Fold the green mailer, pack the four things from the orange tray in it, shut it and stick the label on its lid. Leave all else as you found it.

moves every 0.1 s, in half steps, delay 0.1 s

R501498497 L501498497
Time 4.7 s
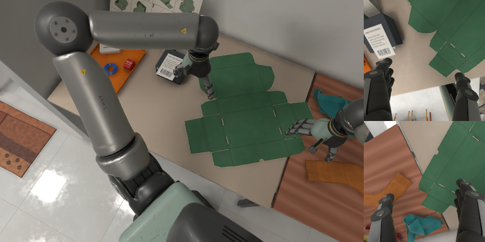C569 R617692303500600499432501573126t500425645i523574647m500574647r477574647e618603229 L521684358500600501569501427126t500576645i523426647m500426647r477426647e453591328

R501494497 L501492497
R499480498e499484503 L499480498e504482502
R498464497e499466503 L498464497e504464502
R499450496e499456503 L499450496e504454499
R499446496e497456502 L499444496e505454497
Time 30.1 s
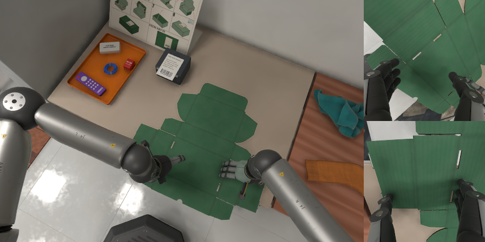C569 R567732281499600501406499535126t500424645i523574646m500574646r477574647e586622220 L495720289524595522587469539103t500562645i523441647m500442646r477441647e417628306

L489494420502464491500t500496499i500505500m500505500r500505500e586446481
L490502426502464491500t500496500i500505500m500505500r500505500e604444469
Rt500501501 L494516440502462491500t500496500i500505500m500505500r500505500e611454459
Ri500499501 L500530457502462491500t500496500i500505500m500505500r500505500e603482458
L508546473502462491500t500493500i500505500m500505500r500505500e593512461
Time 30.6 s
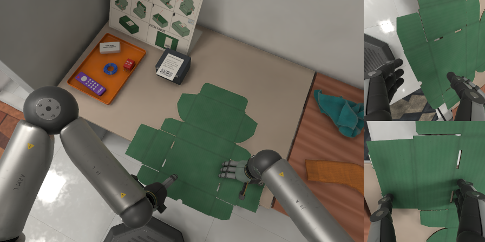C569 R567732281500600501406499535126t500424645i523575646m500574646r477574647e586622220 L493721270524591533566460564091t500557645i523448646m500449646r477448646e441615299

L513556485502464491500t500495500i500505500m500505500r500505500e587524458
L516562490502464489500t500493500i500505500m500505500r500505500e578536458
Ri500498500 L517560492502464489500t500497500i500504500m500503500
Rt500501500 L516536508502478493500t500496500
L517510527503492497500t500496500
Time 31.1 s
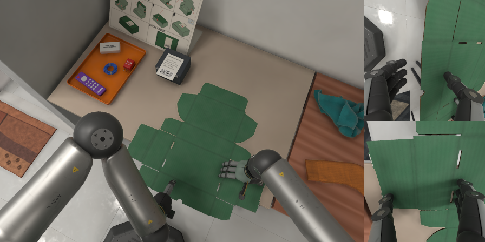C569 R567732281500600501406499535126t500424645i523574646m500574646r477574646e585622220 L497736267520589542538453580078t500551645i523455646m500455646r477455646e464623288

Ri500498501 L515496537t500498500m500501500
L515492537t500494500i500504500m500504500r500504500
Rt500502501m500499501 L510472526t500499500i500501500m500501500r500501500
L505450513t500498500i500501500m500501500r500501500
L508440515496502501500i500499500m500499500r500499500
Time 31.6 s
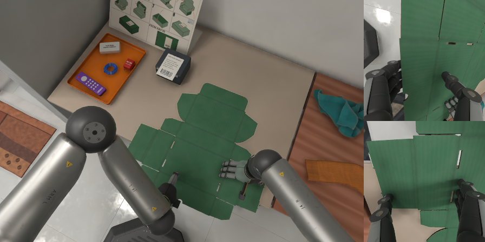C569 R567732281500600501406499535126t500424645i523575646m500574647r477574646e586622220 L501732276520588544536452580072t500546645i523457646m500457646r477457646e460621291

L512444524491500504500i500499500m500499500
Ri500497502r500499501 L518450539485500508500e440454523
Rm500498501 L522458550480500509500
Ri500496502m500497501 L528466557474500510500r500506500
Rr500498501 L531476560470500511500r500507500
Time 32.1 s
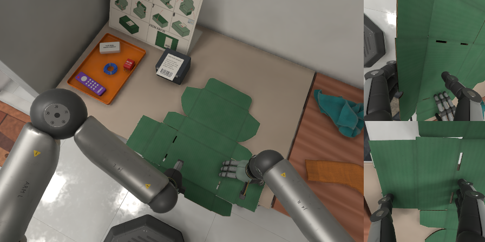C569 R568732282499600502407498536126t500424645i523576646m500576646r477575647e586622219 L504720284514594532539465585075t500546645i523455646m500454646r477451646e448610295

Ri500495501 L532488562468498514500m500503501r500508501
Rm500496500r500497500 L531502560466498514500m500504500
Rm500496501 L528516555466498514500m500505500r500509500
Ri500495502 L524526548468500514500m500505500r500510500
Rt500505502r500498501 L517518529481500507500r500510500
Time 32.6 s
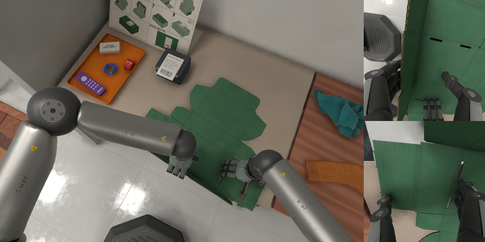C569 R568732282499600501407498536126t500422644i523574646m500574646r477574646e586622219 L511720299500600503542497591073t500546645i523455646m500455647r477452647e444614298

Rt500506503 L509506510492498502500r500510500
Rt500507503
R496518493t500508504r500499501 Lm500501500
L500498500t500501500m500498500
Rt500509504 L488480493497498497500r500508499
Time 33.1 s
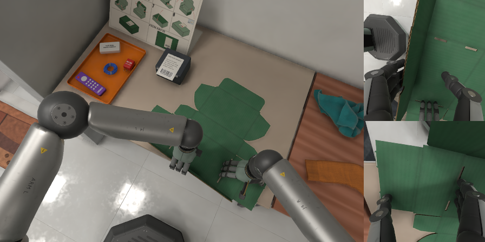C569 R568732282499600501407499536126t500421644i523575646m500574646r477573647e586622219 L512722301498600496542504591071t500546645i523455646m500457647r477455647e447617297

Ri500495502 L474460486494498491500i500499500m500497500r500507499
Rt500510504 L458446498489498482500t500503500i500497500m500496500r500504499e407472525
Ri500494503 L449444512488498474500r500502500
Rt500510504r500499500 L462464511489498482500r500495500
Rt500511504m500497502 L484486502494500493500r500493500
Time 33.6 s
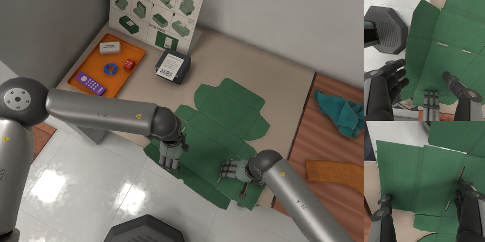C569 R568732281500600501407499536126t500422644i523575646m500574646r477574647e586622220 L503711300513599490541504591077t500548645i523453646m500453647r477459646e429611302

Ri500494502 Lr500494500
L504500499500500500500
R496518493t500510504 L501502498502500500500t500499500i500501500m500501500r500499500
R497502497498504499500t500510504 L505508476518504498500
R500488502498514499500 L511512452534510494500i500502500r500501500
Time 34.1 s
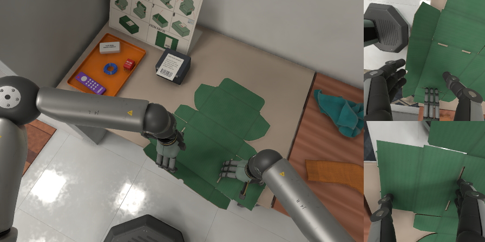C569 R568732281500600501407499536126t500424645i523574647m500574647r477574646e586622220 L503711300514599490542503591078t500548645i523453646m500453647r477453646e424611302

R505490511498522499500m500498501r500500501 L516514439543512492500t500498500r500502500
R504500516500526498500t500502500i500499500m500500499 L515514435545512491500t500494500i500503500m500503500r500504500
R502520510500518498500t500495498i500504499m500502499r500501500 L514518437543512492500t500498500i500502500m500502500r500502500
R500534502500508498500t500492497i500505498 L514524447539512493500t500495500i500503500m500503500r500503500
R500536500t500492497m500502499r500499500 L514540466527510493500t500501500i500501500m500501500r500499500e577518477
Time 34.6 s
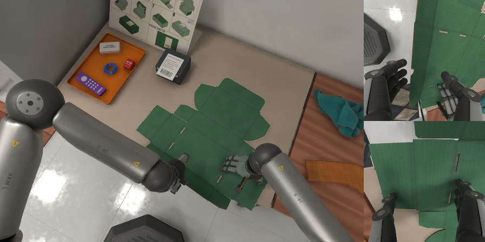C569 R569732284500600499414501552126t500430647i523572647m500573647r477575647e584624222 L507715285522594526550466579072t500545645i523455646m500455647r477456646e437609299

Rt500494498i500501500r500499500 L516552490516506496500i500499500r500499500
Rt500496498i500501500 L520542516i500499500r500499500
L522520530
Rr500498500 L524490538496500501500
L525474537491500506500
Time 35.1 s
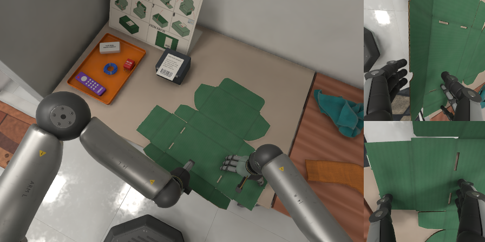C569 R569732285499600500415499552126t500422643i523575646m500575646r477575646e584625222 L513723286525590535553457573072t500546645i523456646m500456647r477456646e449614296

Rt500501501i500499501m500499501r500498501 L531468542484500510500
Rt500502501r500498501 L534474545481500513500
Rt500503502i500498501 L535482549479500515500
Rm500498501r500497502 L535488549476500518500i500502500
Rt500504502i500497501 L536498547474500519500r500503500
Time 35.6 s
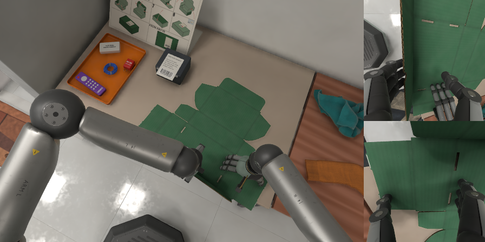C569 R569732285499600500415499553126t500421643i523576646m500575646r477575646e584625222 L520717297514597520557476579075t500546645i523453646m500453647r477453646e447612296

Rt500505502 L536510545476500518500i500503500m500503500
Ri500496501m500497501 L531522542475500516500i500504500m500504500r500504500
Rt500506502 L527526537477500514500r500505501
Rt500506503r500496502 L518520522486500510500m500504500
Rt500507503i500495502m500496502r500496501 Li500504501m500504500
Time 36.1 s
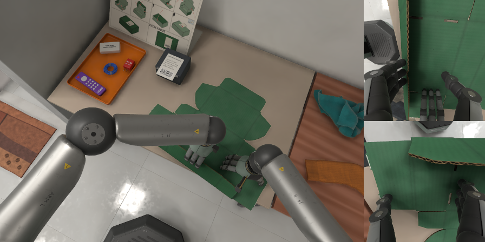C569 R569732285500600501415499553126t500422643i523576645m500576646r477575646e584625222 L527721307498600497558503581074t500546645i523454646m500454647r477454647e461620290

Lm500504500r500504500
Rt500508503i500494502r500495501 L500502502
Rt500508504i500494503m500495502r500495502 L499500502t500501500i500502500m500502500
Rt500509504 L478480503497498497500r500502500
Ri500493503 L452454505492498492500t500502500i500501500m500501500e426460541
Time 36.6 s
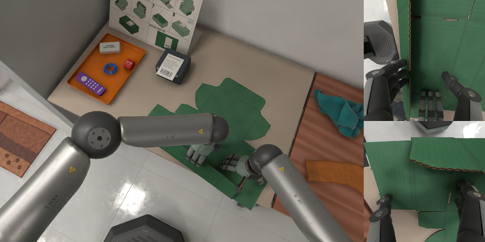C569 R569732285500600501415499553126t500422644i523576646m500576646r477575646e584625222 L527721307498600496559504581073t500546645i523456647m500456647r477456647e464621288

R501522496498498499500t500510504 L433442520484494483500t500503500i500499500m500499500r500499500e388456554
R501514498i500492503m500494503r500494502 L428448532478490479500t500501500m500500499e369476554
R499512496498494500500 L435466538476476479500t500503500i500498500m500496500r500496500
R498512492500490500500t500510504r500495502 L450484539473464484500t500501500m500498500r500497500
R497514486500488500500t500510504m500495502r500496502 L461494536472458488500t500503500i500497500m500496501r500496500
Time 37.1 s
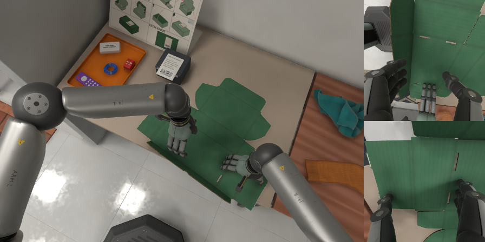C569 R569732285499600500414499551126t500423644i523573647m500574647r477573647e584624222 L511709314516597481548510587076t500548645i523454647m500454646r477454647e436615301

R494514485500484500500t500510504 L465498535475456490500t500501500m500499500r500498500
R492514485498484500500r500498501 L465500535475458490500t500502500i500497500m500498500r500498500
R492514485498484500500r500499501 L464500538475456490500i500498500
R490514486498484500500i500497501m500497500 L466500537475456490500t500502500m500498500r500498500
R490514486500484500500r500500501 L466500537473456490500
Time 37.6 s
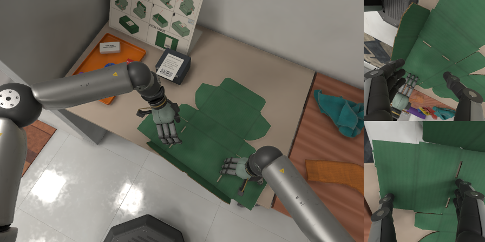C569 R568732283499600500409499541126t500425645i523572647m500572648r477572648e585623221 L502709323537588469511529595081t500550645i523451647m500452647r477452647e416624305

R493516487t500508503i500498501m500498500r500499500 L465500535473458490500t500502500i500499500m500498500
R496514491498494500500m500499500r500500499 L465502535475456490500
Ri500498501m500500501 L467500535477456489500i500498500r500499500
Ri500498501m500501500 L467500533477460489500m500499500
Rt500507503i500499501 L480500519484474494500
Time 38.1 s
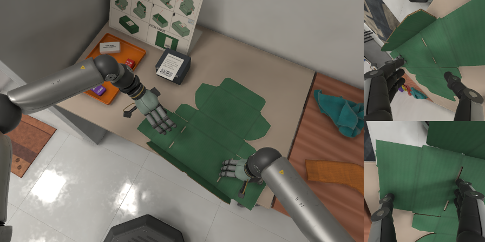C569 R567732282499600500407499536126t500425645i523573647m500572647r477573647e585623220 L493709333558575469478551583084t500552645i523450647m500450647r477450647e398634305

Rm500501500
R496514493r500500501
Ri500499500r500501500
hold
Rt500506502m500501499
Ri500499500 L505508503500506502500
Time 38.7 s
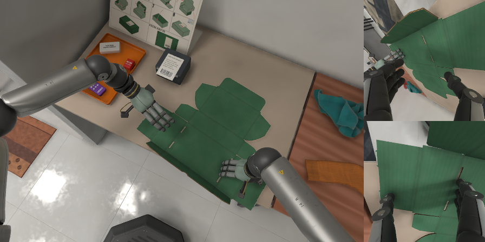C569 R567732282500600500407500536126t500425646i523573647m500573647r477574647e585623220 L491709335562573470472556578085t500552645i523449647m500450647r477450647e394637304

L514524517503518505500
R497514495t500506502 L523536527507528511500
Rt500505502 L526540529507530513500
L523540527507528511500
L519540526509526510500
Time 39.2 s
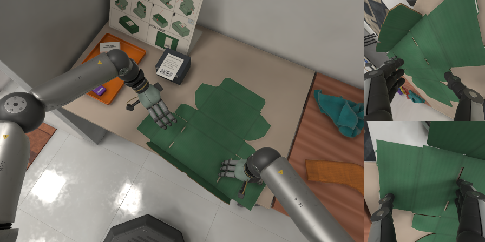C569 R567732282500600500407500536126t500425645i523574646m500574646r477574646e585623220 L495716340551577462484552584085t500552645i523449647m500450647r477450647e416635306

L515540519508520508500
Ri500499501 L505546505505510505500
Rm500500501 L491546488502500501500
L478526470500492500500
Rt500504502 L467518450497488503500t500503500
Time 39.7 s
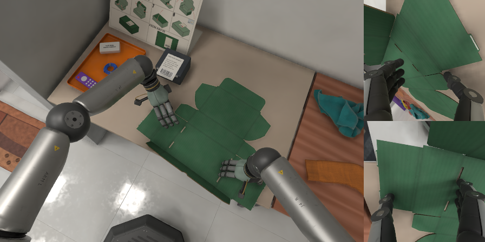C569 R567732282500600500407500536126t500425645i523574647m500575646r477575646e585623220 L498726345541582460494546589083t500550645i523449647m500450647r477450647e437640302

Rt500504501r500499500 L464514445495486503500
Rm500498500 L464514445494486501500t500504501
Rr500498501 L464512445494486501500
Rt500504502m500497501 L464512445493486504500
L462514445493486504500
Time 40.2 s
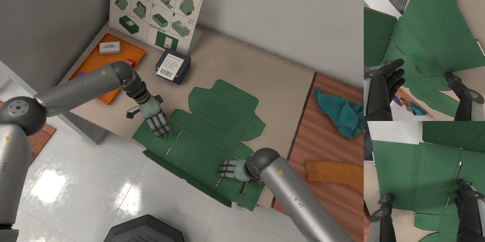C569 R567732282499600500406499535126t500425645i523575647m500575646r477575646e585623220 L491727333546582467485544588086t500553645i523449647m500450647r477450647e408640305

Ri500497500m500497501 L468514454492488502500
L479512472
Rr500497501
Lt500501500
Ri500498501 Lt500501500
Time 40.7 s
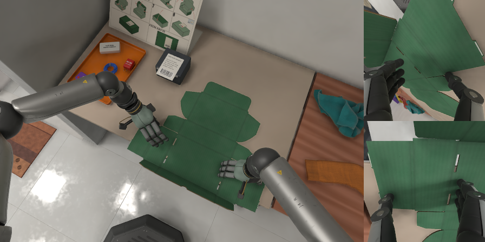C569 R566732282499600500406500534126t500424645i523574646m500574646r477575646e585623220 L486727326548582470479544587086t500553645i523449647m500450647r477450647e395642304

R501508498t500503501i500497501e499502502 L494506493t500500499
R501494498t500507503i500494502m500495502r500496502e498490500 L492492500t500499500
R499482496500498500500t500517505i500490503m500490503r500491503 L497482511492496500500
R493476498502492500500t500528506i500485504m500485504r500486504 L506480523492492494500
R485476499504482499500t500530505i500485504m500485504r500485504 L511488528494490491500
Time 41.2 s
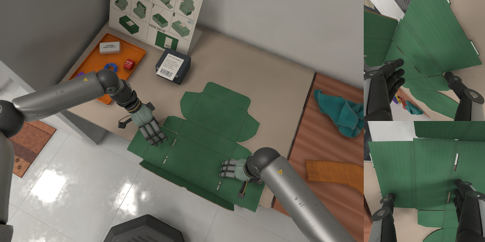C569 R567731282500600499406500534122t500430647i523569648m500570648r477571648e585621220 L485725327548581467478547585086t500553645i523449647m500450647r477450647e396642304

R477484499505468497500t500524502i500488502m500488502r500488502 L514496532493490489500
R471492501507458494500t500481494i500508496m500508496r500509496 L516498533493490487500
R469496501509454494500t500478493i500509496m500509495r500509495 L518500533493490487500
R467498502509454494500t500483493i500506496m500507496r500507496 L513500528496490491500
R469498501507454494500t500495496m500500498r500500498 L507500513
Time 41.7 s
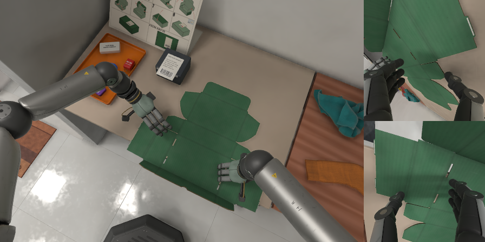C569 R561727282502600505400502504104t500441649i523562648m500563648r477564648e584617220 L490724336559574467476555580085t500553645i523449647m500450647r477450647e400645304

R469498501507454494500t500502498i500497499m500496499r500497499e490488509
R469498501507454496500i500498500m500497500r500496500e490486509
R469498499507454496500t500503500i500496500m500496500r500495500
R469498501509456494500i500498501r500499501e500506502
R471498501509456494500t500509501i500494501m500494501r500495501e504514499
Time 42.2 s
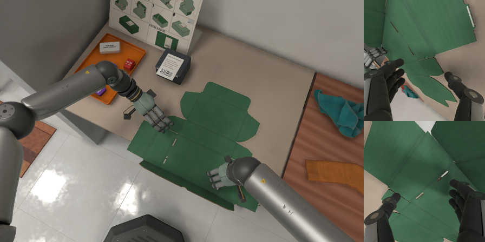C569 R552727283503599513408508462103t500439645i523560646m500560646r477561647e582613221 L491724338561573468475556579085t500553645i523449647m500450647r477450647e401645304

R471498501507454494500t500500499i500497500m500497500r500498500e504512499
R469496501507454494500t500502499i500496499m500496500r500497499e502512501
R469496501507454494500r500497500e500506502
R469498501507454494500t500502500i500496500m500496500r500496500e499500502
R471502501509456494500t500503500r500495500e495498505
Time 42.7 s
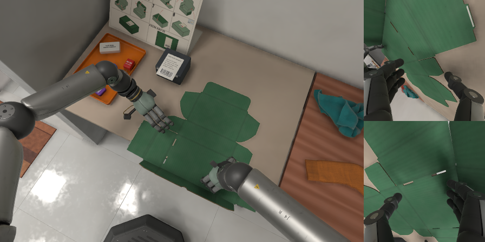C569 R544726284501598521433516427094t500443645i523554646m500555647r477557647e583616221 L491724338561573468475556579085t500553645i523449647m500450647r477450647e401645304

R475510500507462496500t500504500m500497500e496510507
R484526500504478499500t500501500m500499500r500500499e503534505
R494532499502490500500t500510501i500494500m500494500r500496500e507540502 L514498490
Rt500519500i500489500m500489500r500491500e504528501 L543500475
R501516498t500521499i500488501m500489500r500489500 L552490469500504500500
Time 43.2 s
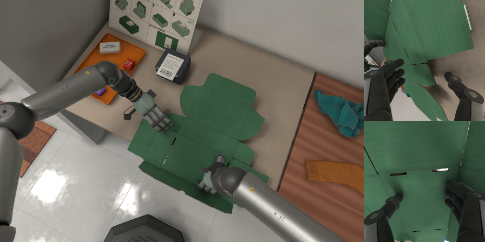C569 R539730285498597525457522412087t500445645i523552646m500550647r477552646e583619222 L492724338561573468475556579085t500553645i523449647m500450647r477450647e401645304

Rt500511499i500493501m500497500r500494500 L529464474502510500500
Rt500498500i500498502m500504500r500502500 L509440479505514497500
Rt500494500m500506500r500505500 L510434473507518496500
R502514501t500492501i500499502m500506500 L523442468508522498500
Rr500503500 L538456462512526497500
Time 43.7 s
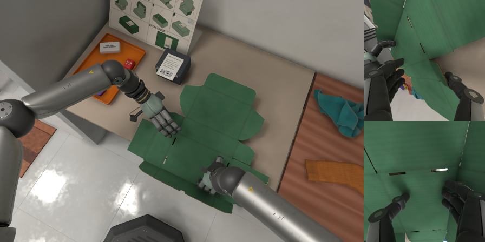C569 R538730285498597524457521412069t500459645i523549645m500545647r477546647e583620222 L499714331559573465483554583086t500553645i523449647m500450647r477450647e403641305

Rt500492500i500500501r500502500 L548474462514528497500
Rt500493500m500502500r500502500 L550494461514532497500
Ri500500501 L548514468514532497500
Rt500495500 L544530477515532494500
L535544483513532493500
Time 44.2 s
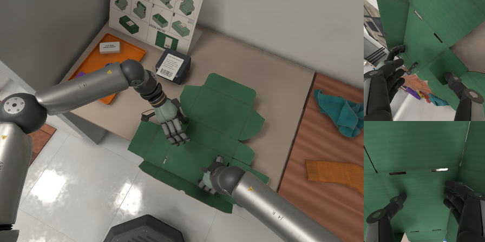C569 R538730285498597524457521412079t500453645i523550645m500549647r477549647e583620223 L511709321550576459509543590086t500553645i523449647m500450647r477450647e415636306

Ri500500502r500501500 L523554492510532491500t500498500
L514546499508526492500
L506524499
Rt500498500i500500502m500501500r500501500
Rt500498500
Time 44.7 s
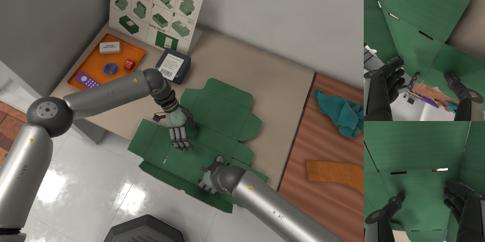C569 R538730285497597523457520412083t500449645i523551645m500550647r477550647e583620223 L516719319544577454533534588084t500551645i523449647m500450647r477450647e429638304

R501514498506500501500 L500502498t500501500
Ri500500503
hold
L489482498500504498500
L466446502502510493500t500501500
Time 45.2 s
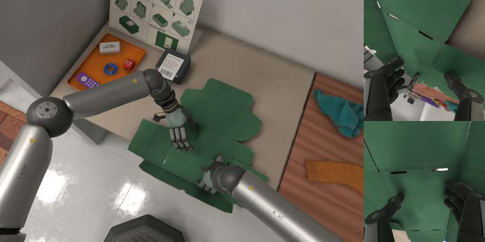C569 R538730285497597523457520412085t500448645i523551646m500550647r477551647e583620223 L516720319545577454533533588084t500552645i523449647m500450647r477450647e428638304

R504518499500502502500i500500502 L447426501504512493500e441448510
R504520501488502509500i500500502 L438434492509510494500t500501500
R505524503477500514500 L431464478514504497500
R505526505473500517500i500501502 L416492461521498501500
R502524501477502514500 L404506451525496502500
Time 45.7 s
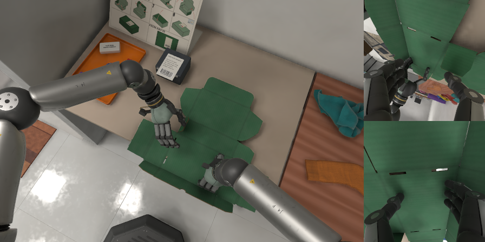C569 R539730286492599513457508410085t500447645i523550647m500550647r477551647e581620225 L503706317545578457541525588085t500552645i523449647m500450647r477450647e409628306

Ri500501502 L402510445528496504500
R501518494 L402512444528494504500
Ri500501501 L406512445528494504500
L420524451524496505500e417504463
L446544464517496504500e451512475
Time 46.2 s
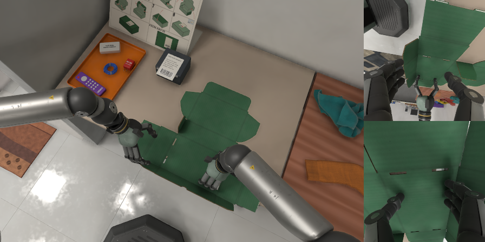C569 R539731286487599501456495410085t500448645i523550647m500550647r477551647e578622228 L476709304545587481535503594085t500552645i523449647m500450647r477450647e375629297

Ri500502500 L473564484513492501500e477520489
L495580503512490499500e500534502
L510568522512488499500e514528509
L521528544510486500500e526512514
L535490557511486502500
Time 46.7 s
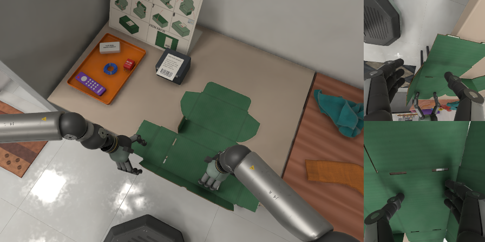C569 R539731286487599502456496410085t500448645i523551647m500550647r477551647e578622228 L469726302545589497528490596085t500552645i523449647m500449647r477450647e369635294

L544478555511484502500
Rt500499501 L555478538509488504500
L565482515504496507500r500502500
Ri500502501 L574492490497504511500
L573500472489512515500r500502499
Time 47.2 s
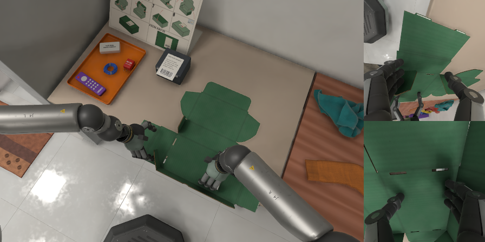C569 R539731286487599502456496410085t500448645i523551646m500550647r477551647e578622228 L481722314542591508519483597085t500552645i523449647m500449647r477448647e382633300

L569508461488520517500
L560514452488522517500
L553520446490522517500r500499500e601496508
L546524442492522516500
L533520451495518514500r500498500
